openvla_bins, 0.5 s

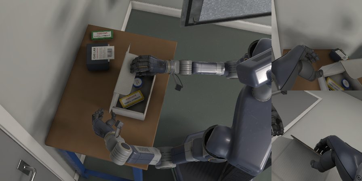R -4 -82 1596, -94 21 28, -33 -29 -90, 31, tips 15 24 124, 21 70 125, 4 69 125, -13 71 121, -28 72 109. L -121 98 1512, 21 -48 85, 97 22 -11, 32, tips 15 -23 124, 21 -71 126, 4 -71 125, -13 -72 122, -28 -74 110. Base. Camera 2525, -3 -41 -91

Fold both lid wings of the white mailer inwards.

145 117 84 75 163 122 79 128 128 128 128 128 128 127 129 128 128 129 128 128 129 128 128 128 128 128 128 128 87 128 128 128 128 128 128 128 128 128 128 128 128 128 128 128 128 128 128
